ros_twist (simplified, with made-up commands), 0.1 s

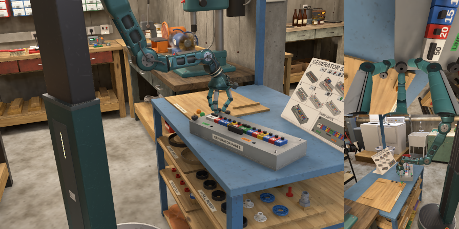R 480 -168 80, -9 0 -100, -84 53 8, 33, tips 0 -25 152, 22 12 152, -21 12 153. Base. Camera -604 -1105 576, 62 71 -34, 74 -67 -6

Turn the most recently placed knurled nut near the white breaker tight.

twist: {linear: {x: 0.000, y: 0.000, z: 0.000}, angular: {x: 0.00, y: 0.00, z: 0.00}}
gripper: {position: 0.027}
thumb: {thumb_x: 0.000, thumb_y: 0.038, thumb_z: 0.001}
index: {index_x: -0.041, index_y: -0.015, index_z: 0.000}
middle: {middle_x: 0.047, middle_y: -0.033, middle_z: -0.001}
cmd_vel: {linear: {x: 0.000, y: 0.000}, angular: {z: 0.00}}
